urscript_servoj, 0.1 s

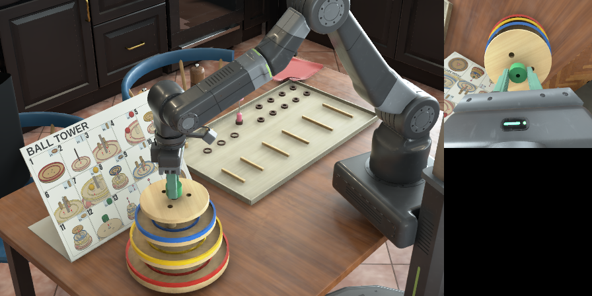R joints -90 48 64 0 68 -151, 122 603 217, 0 0 -100, -88 48 0, 37. Torso joints 478. Base. Camera -1066 1063 1152, 75 -37 -55, -44 -90 -1
servoj([-1.5750, 0.8378, 1.1205, -0.0016, 1.1805, -2.6352])
rq_move(169)
set_torso([0.478])
set_base([0.000, 0.000, 0.0000])

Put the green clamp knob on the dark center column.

servoj([-1.5746, 0.8464, 1.1253, -0.0027, 1.1661, -2.6349])
rq_move(255)
